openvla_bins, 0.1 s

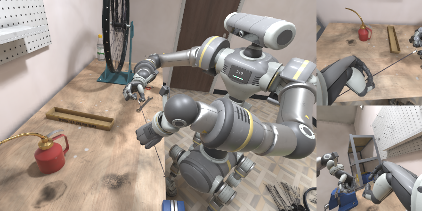R -72 -16 597, 32 79 -52, -66 -20 -72, 5, tips 14 27 90, 15 52 92, 5 36 62, -8 34 55, -18 33 49. L -26 92 534, 10 29 95, 91 -41 3, 0, tips 15 -33 90, 16 -43 92, 5 -37 57, -8 -34 51, -18 -34 47. Camera 1413, 13 -83 -54

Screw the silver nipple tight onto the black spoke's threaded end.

128 127 128 116 98 148 14 128 128 128 128 128 128 128 128 128 128 128 128 129 128 129 128 128 128 128 128 128 0 128 128 128 128 128 128 128 128 128 128 128 128 128 128 128
